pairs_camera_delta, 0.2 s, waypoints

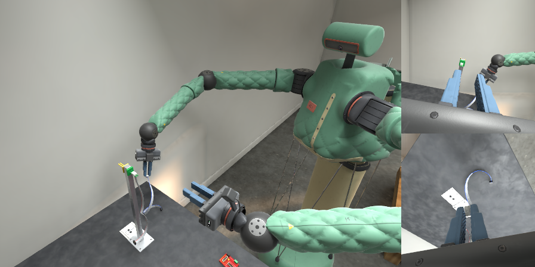R -261 194 1124, -9 97 21, 90 -1 43, 10. L -26 156 641, -77 -33 55, 64 -39 67, 24. Camera 1737, 1 -86 -50

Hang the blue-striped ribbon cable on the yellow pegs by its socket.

R: position x=-19 y=-57 z=-72 rotation rx=+13.8 ry=-8.4 rz=+7.2 grip=-10 | L: position x=+0 y=+0 z=+1 rotation rx=-0.1 ry=+0.1 rz=+0.7
